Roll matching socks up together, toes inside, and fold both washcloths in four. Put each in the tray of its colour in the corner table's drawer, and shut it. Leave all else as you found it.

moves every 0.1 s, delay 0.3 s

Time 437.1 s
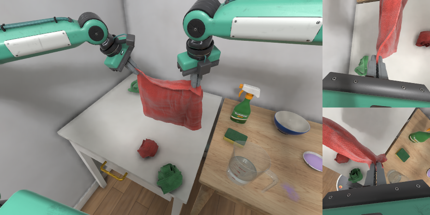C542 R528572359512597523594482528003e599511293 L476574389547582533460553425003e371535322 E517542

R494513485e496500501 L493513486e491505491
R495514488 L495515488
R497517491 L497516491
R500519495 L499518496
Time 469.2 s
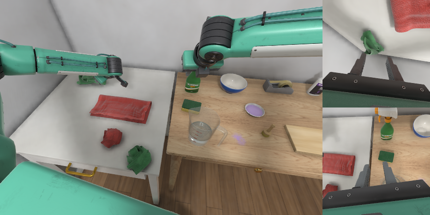C548 R529580366498582558600500503032e609514291 L420622418445564553441514421050e383547337 E517548

L501499499
hold
hold
hold
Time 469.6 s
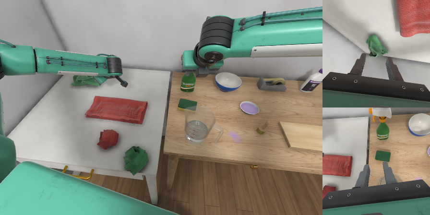C548 R529580366498582558600500503032e610514291 L420623418445565553441514421050e384547337 E517548

hold
L499500501500499501500
L499501504500497503500
L498502507501495505500
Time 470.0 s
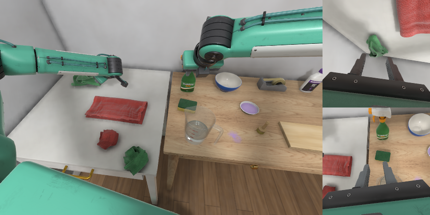C548 R529580366498582558600500503032e610514291 L420623418444565553441514421050e384547337 E517548

L497503510501494507500
L495504513501492509500
L494505515501490510500
L494506516501490510500
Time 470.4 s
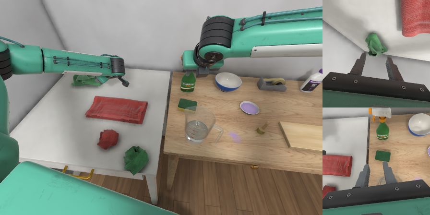C548 R529580366499582558600500503032e610514291 L419624420439561550444511418050e387548340 E517548

L495506516501490510500
L495505516502490511500
L495504515502490510500
L496504513501492509500
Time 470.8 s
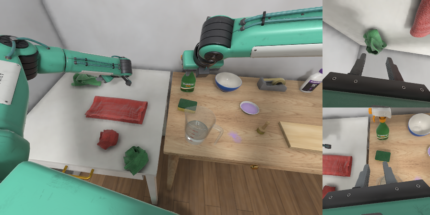C548 R529580366499582558600500503032e610514291 L416627427424551541455505411050e399552346 E517548

L497503510501493508500
L498502507501495506500
L499500505501496504500
hold
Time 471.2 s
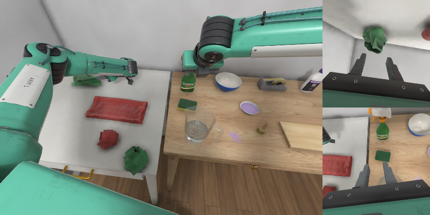C548 R529580366499582558600500503032e610514291 L414630434413539530468501405050e414560351 E517548

hold
hold
hold
L500499499 E503500
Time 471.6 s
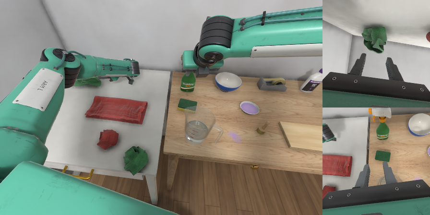C548 R529580366498582558600500503032e609514291 L413631436410534526473500404050e421565352 E517548

E518494
E542485
E563478
E565477
E547484
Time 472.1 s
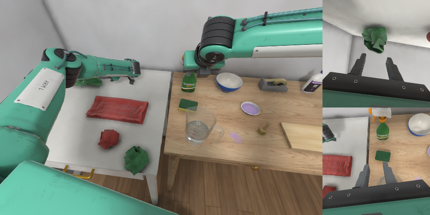C548 R531580365499582558600500501032e611514289 L417631437410534528471500404050e423565354 E518548

hold
hold
hold
hold
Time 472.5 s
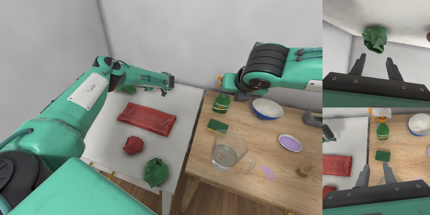C543 R562582352514582556597500477032e621515258 L469633450420534549448500414050e455566367 E532543

hold
hold
L499499499500500500492
L497501500
L495504501
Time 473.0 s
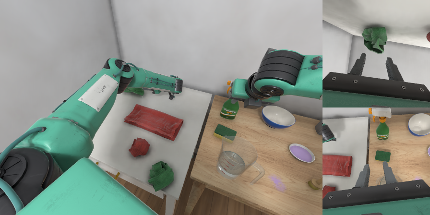C542 R567582349516582556596500474032e622516254 L477633450421534552445500416050e460566368 E534542

L494506502
L493507502
L491509503e500514498
L490509504e500515498
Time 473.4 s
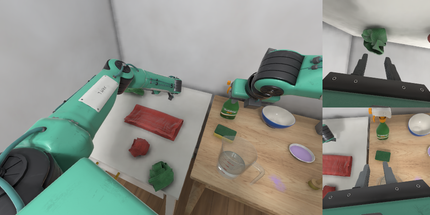C542 R567582349516582556596500474032e622516254 L475634451421534551445500416042e460567368 E534542

L489509504
L489507505
L489506505
L490505504
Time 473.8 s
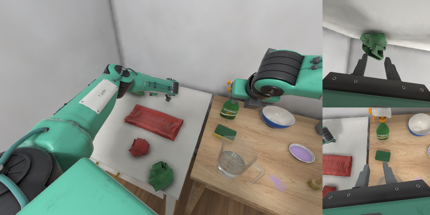C542 R567582349515582556596500474032e622516254 L471639453421534551445500416042e459571368 E534542

L492504504
L494502503
L496501501
hold
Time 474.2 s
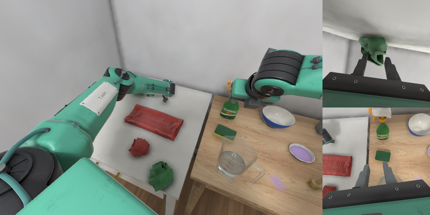C542 R567582349516582556596500474032e622516254 L467642456421534551445500416042e458574367 E534542

hold
hold
hold
hold
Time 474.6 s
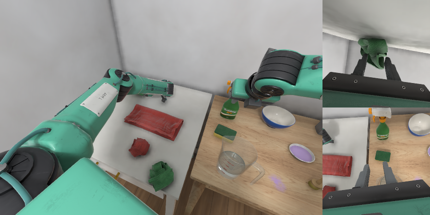C542 R567582349516582556596500474032e622516254 L466643457421534551445500416042e458575367 E534542

hold
L500497499
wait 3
L500500498500500500492
L500502498
L500501498500500500492
L500499498500500500492
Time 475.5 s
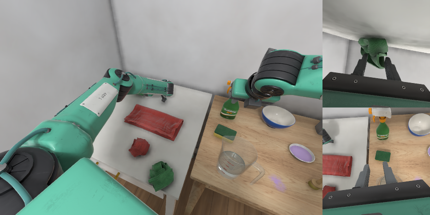C542 R567582349516582556596500474032e622516254 L466643457421534551445500416042e458575367 E534542

L500498498500500500492
L500498498500500500492
L500498498500500500492
L500498499500500500492
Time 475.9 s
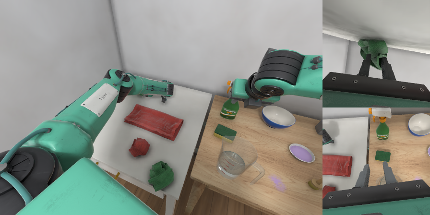C542 R567582349516582556596500474032e622516254 L466644457421534551445500416022e458576367 E534542

L500498499500500500494
L500498498500500500496
hold
L500498498500500500497
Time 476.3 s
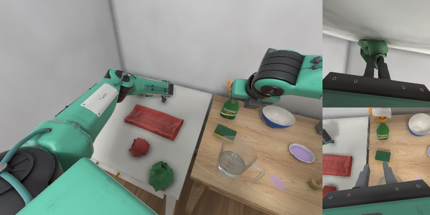C542 R567582349516582556596500474032e622516254 L466644457421535551445500416007e458576367 E534542

hold
hold
R500498498 L500497499
R500494498e500497501 L500493499e506499499
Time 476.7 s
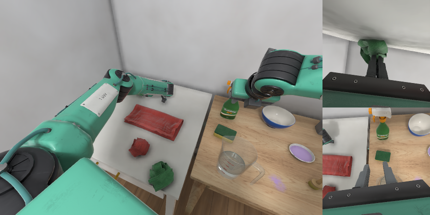C542 R567582349516582556596500474032e622516254 L466644457421535551445500416003e458576367 E534542

R501488499e500491501 L500488498e506493499
R501482499e500485502 L500482498e506487499
R500479498e500482501 L500477498e505483499
R500474498e500480501 L500473498e503480500
R500473498e500479500 L500472498e502479500
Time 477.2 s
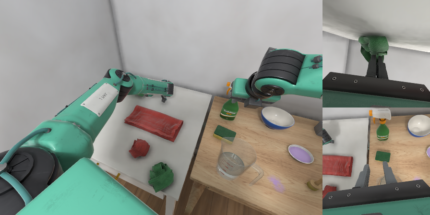C542 R567582349516582556596500474032e622516254 L466643457421535551445499416003e458577367 E534542

R500475498e500480501 L499475498e504481499
R500477498e500480501 L499476499e505482499
R500478499e500480501 L500476499e505482499
R500479499e500481502 L501477498e505483499
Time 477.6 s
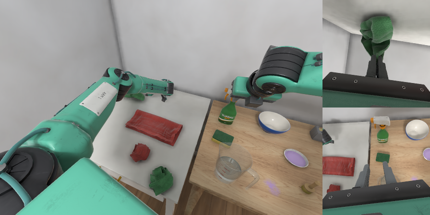C542 R567580349516582556596500474032e622516253 L466642457421535551445500416003e457576367 E534542

R500479498e500481502 L500478498e505483499
R500478498e500481501 L500477498e505483499
R501478498e500482501 L500478498e505483499
R501478498e500482501 L500477498e505483499
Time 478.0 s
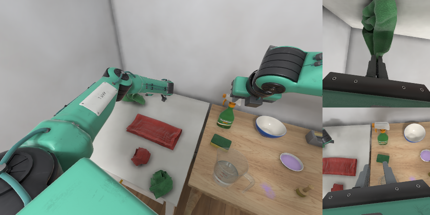C542 R567581349515582556596500474032e622516253 L466642457421535551445499416003e457576367 E534542

R500478498e500482501 L500477498e505483499
R500480499e500482502 L500479498e506484499
R500479499e500482502 L500478498e506484499
R500478498e500481502 L500477498e505483499
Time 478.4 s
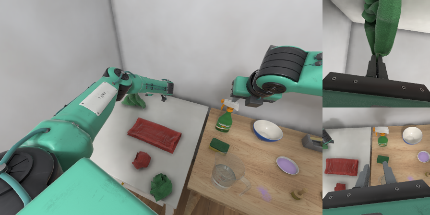C542 R567580349516582556596500474032e622516253 L466642457421535551445500416003e457576367 E534542

R500477498e500480501 L500476498e505482499
R500478498e500481501 L500477498e506483499
R501479498e500482501 L500478498e506484499
R501482498e500483502 L500480498e507486498
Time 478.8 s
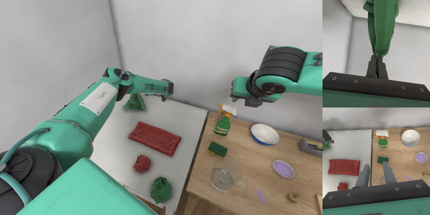C542 R566580349515582556596500474032e622516253 L465642457421535551445499416003e457576367 E534542

R500486498e500485503 L500485498e509489497
R500492498e500492503 L500491498
L500496498
hold
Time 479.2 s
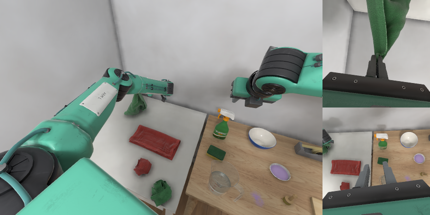C542 R567581349516582556596500474032e622516253 L466643457421535551445500416003e457576367 E534542

hold
hold
R500498498
hold
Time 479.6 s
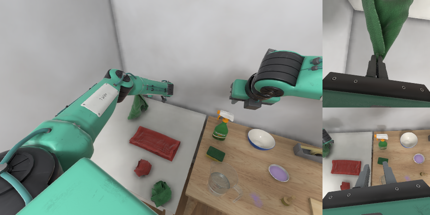C542 R567582349515582556596500474032e622516254 L465644457421535551445499416003e458576366 E534542

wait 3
L500492497502501499500
L499486497504501497500
L497479496505501494500
L498473495506502492500
L497466494508503490500
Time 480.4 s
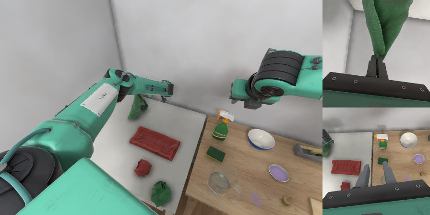C542 R567582349515582556596500474032e622516254 L466643457422535552445501417003e457575367 E534542

L498461494510503488500
L498460493510503487500
Re500503502 L500462493509503486500e469476496
L502465493508503486500
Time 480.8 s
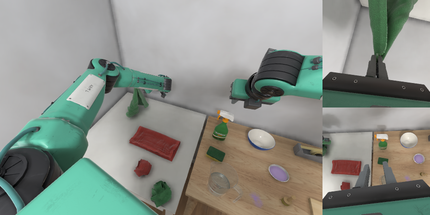C542 R567582349515582556596500474032e622516254 L465633455428538558443514419003e445565368 E534542

L504469492507502485500
L506471492507502485500
L506471492507502485500
L506472492507501485500
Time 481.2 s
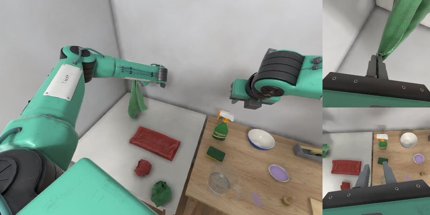C542 R567582349516582556596500474032e622516254 L465617453439544566445536425003e429554367 E534542

L506471492506501485500
L507471492506502484500
L507471491507502484500e482492492
L506471491507502485500
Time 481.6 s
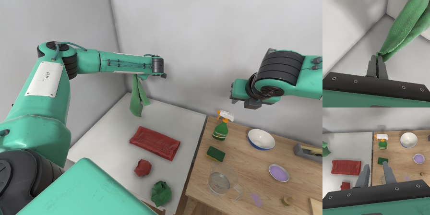C542 R567582349515582556596500474032e622516254 L467605450452550572453555430003e418550364 E534542

L507471492506502485500
L506474493505502487500
L505479494505501489500
L504484495504501492500
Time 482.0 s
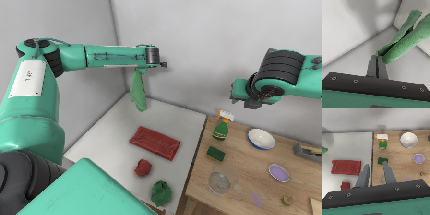C542 R567582349515582556596500474032e622516254 L470593447466553578466570437003e409547360 E534542

L503488496503501494500
L501492497
hold
hold
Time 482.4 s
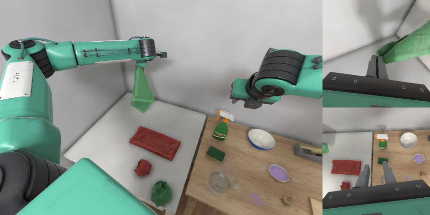C542 R567582349516582556596500474032e623516254 L472585445476553582477578442003e403547357 E534542

L501499498
hold
hold
hold
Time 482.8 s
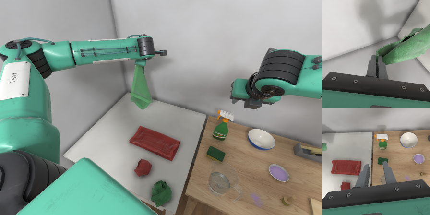C542 R567582349516582556596500474032e623516254 L472583445478553582479580443003e402547357 E534542

L501499498
hold
hold
L500498498
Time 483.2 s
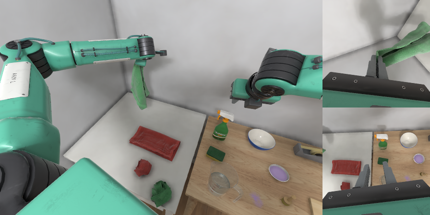C542 R567582349515582556596500474032e623516254 L472583445478553582479580443003e402547357 E534542

hold
hold
hold
hold
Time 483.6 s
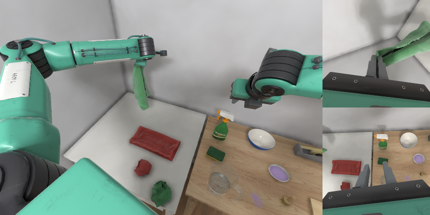C542 R567582349515582556596500474032e622516254 L473583445478553582479580443003e402547357 E534542

hold
hold
hold
hold
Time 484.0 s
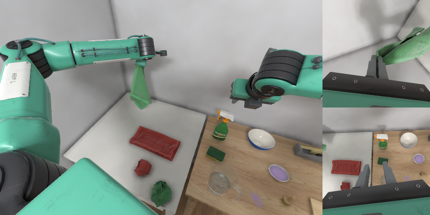C542 R567582349516582556596500474032e623516254 L473583445478553582479580443003e402547357 E534542

hold
hold
hold
hold
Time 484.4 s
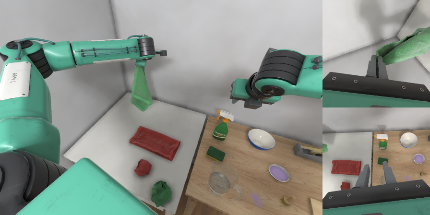C542 R567582349516582556596500474032e622516254 L473583445478553582479580443003e402547357 E534542

hold
hold
hold
hold
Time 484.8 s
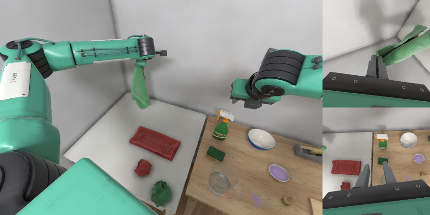C542 R567582349516582556596500474032e622516254 L473583445478553582479580443003e402547357 E534542

hold
hold
hold
hold
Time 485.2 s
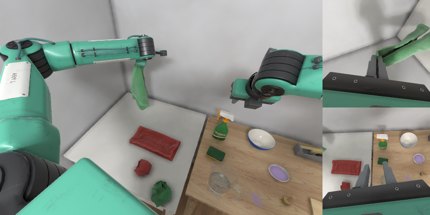C542 R567582349516582556596500474032e622516254 L473583445478553582479580443003e402547357 E534542

hold
hold
hold
hold
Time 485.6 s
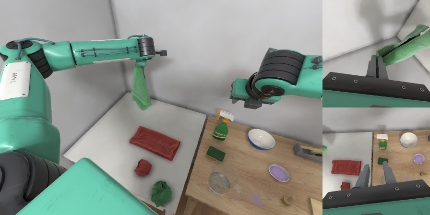C542 R567582349516582556596500474032e622516254 L473583445478553582479580443003e402547357 E534542

hold
hold
hold
hold
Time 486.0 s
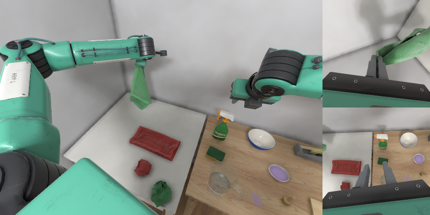C542 R567582349516582556596500474032e622516254 L473583445478553582479580443003e402547357 E534542

hold
hold
hold
hold
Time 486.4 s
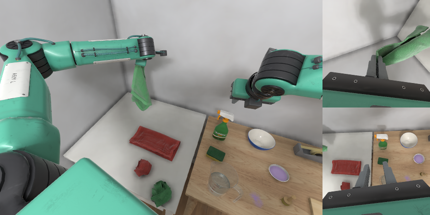C542 R567582349516582556596500474032e622516254 L473583445478553582479580443003e402547357 E534542

hold
hold
hold
hold
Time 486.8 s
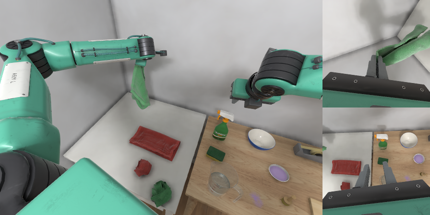C542 R567582349516582556596500474032e622516254 L473583445478553582479580443003e402547357 E534542

hold
hold
hold
L501498498
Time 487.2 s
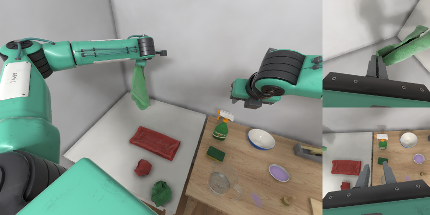C542 R567582349516582556596500474032e622516254 L473583445478553582479580443003e402547357 E534542

L504498497499498499500
L507499495498497500500
L509499494497497500500
L511499493496495500500
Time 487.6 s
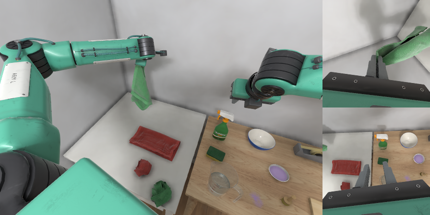C542 R567582349516582556596500474032e623516254 L473583445478553582479580443003e402547357 E534542

L513499492495494500500e523492510
L515499490493492500500
L517499489492491499500
L519500487490489499500e533492511
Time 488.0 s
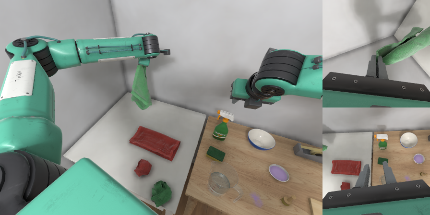C542 R567582349516582556596500474032e623516254 L476584443474556578482577439003e407546359 E534542

L519500486488486499500e538491511
L520499484486483498500e542490510
L520500483485481496500e543493509
L520499483485479494500e542495507
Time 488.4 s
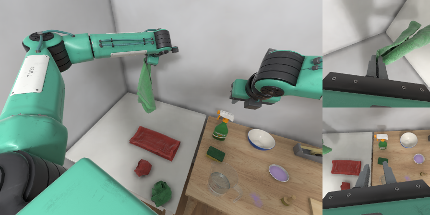C542 R567582349516582556596500474032e622516254 L483585439465565567491569428003e418543363 E534542

L518499482485477493500e541497506
L518499481485475492500e540501505
L519499481484472490500e537502502
L521499480484468486500e534504502
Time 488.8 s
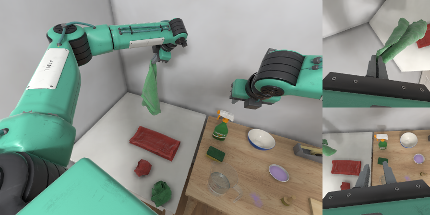C542 R567582349516582556596500474032e622516254 L491585433454579540516552416003e434539366 E534542

L523498479485462482500e525509502
L524499480487460479500e511513502
L523499483490461479500e498514502
L521497485493464480500e486513502
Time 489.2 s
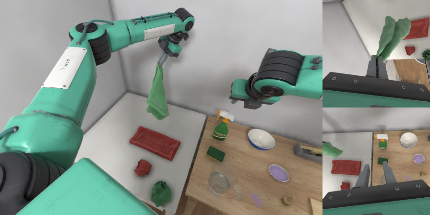C542 R566582349516582556596500474032e622516254 L499585426459591501556526421003e448539367 E534542

L520496487496465480500
L520496489499466480500
L520496491502466480500
L520496492504466481500e456520493
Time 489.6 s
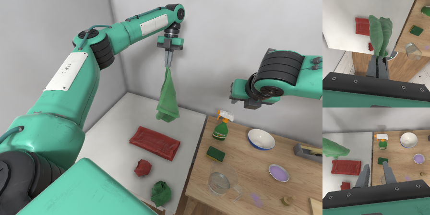C542 R566582349515582556596500474032e622516254 L509585419495596472593494463003e446544368 E534542

L519495493506468481500e459521492
L518494493508470483500e463521491
L517494493510472484500e468518491
Re501502501 L516493493511475486500e475514491
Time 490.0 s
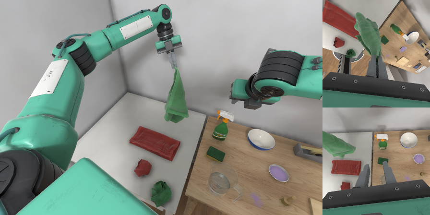C542 R567582349515582556596500474032e622516254 L517584415534592480594467511003e429551367 E534542

L515494492511478488500e483514493
L514493492511480490500e488509495
L512494492510482491500e494508497
L511493492509485492500e499508499
